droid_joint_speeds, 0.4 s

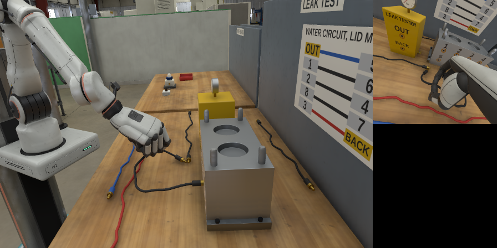R joints 8 7 124 47 35 -72, 582 55 59, -6 23 -97, 97 25 0, 0, tips 26 56 154, 28 75 156, 9 64 89, -14 61 80, -31 59 73. Torso joints 486. Base. Camera 1045 -530 464, -45 81 -38, 88 47 -6

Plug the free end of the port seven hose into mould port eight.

[0.01, 0.25, -0.02, 0.34, -0.03, -0.49, 1.00, 0.000, 0.000, 0.000, 0.000, 0.000, 0.000, 0.000, 0.000, 0.000, 0.000, 0.000, 0.000, 0.000, 0.000, 0.000, 0.000, 0.000, 0.000, 0.000]
